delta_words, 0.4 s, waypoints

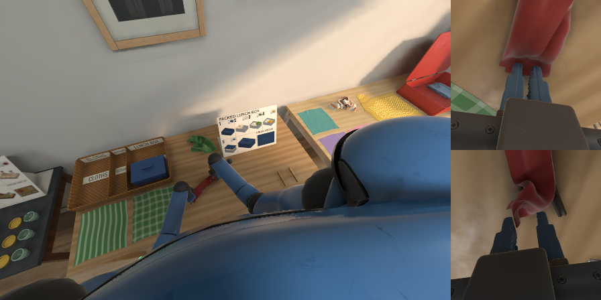R -53 914 362, 0 100 0, -60 0 80, 28. L -216 952 222, 0 100 0, 82 0 -57, 11. Base. Camera 1726, 0 85 52, 100 0 0

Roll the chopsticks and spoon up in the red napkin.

R left 20 down 6 away 22 ccw 13 L down 1 tipaway 0 B500500500
